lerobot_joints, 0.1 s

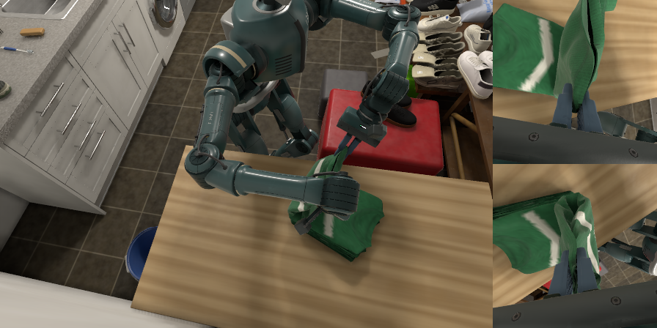R joints 99 59 -83 79 -69 112 110, 453 -352 1051, -22 24 -94, -97 -14 19, 8. L joints 98 -4 -84 71 -70 70 -4, 427 -199 1045, -10 -51 -85, -97 -15 20, 8. Torso joints 362. Base. Camera 528 -641 1738, -36 33 -87, 76 64 -8
{"right_j1.pos": 98.8, "right_j2.pos": 59.4, "right_j3.pos": -82.5, "right_j4.pos": 79.4, "right_j5.pos": -68.9, "right_j6.pos": 111.9, "right_j7.pos": 110.0, "right_grip.pos": 7, "left_j1.pos": 97.8, "left_j2.pos": -3.6, "left_j3.pos": -83.9, "left_j4.pos": 71.1, "left_j5.pos": -70.3, "left_j6.pos": 69.5, "left_j7.pos": -4.5, "left_grip.pos": 8, "t1.pos": 361.6, "forward.pos": 0.0, "left.pos": 0.0, "turn_left.pos": 0.0}

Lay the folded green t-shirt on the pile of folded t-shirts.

{"right_j1.pos": 98.5, "right_j2.pos": 58.3, "right_j3.pos": -83.4, "right_j4.pos": 77.9, "right_j5.pos": -69.2, "right_j6.pos": 111.1, "right_j7.pos": 109.1, "right_grip.pos": 6, "left_j1.pos": 96.8, "left_j2.pos": -3.8, "left_j3.pos": -84.0, "left_j4.pos": 69.4, "left_j5.pos": -69.9, "left_j6.pos": 69.8, "left_j7.pos": -6.0, "left_grip.pos": 4, "t1.pos": 365.4, "forward.pos": -0.1, "left.pos": 0.0, "turn_left.pos": 0.0}
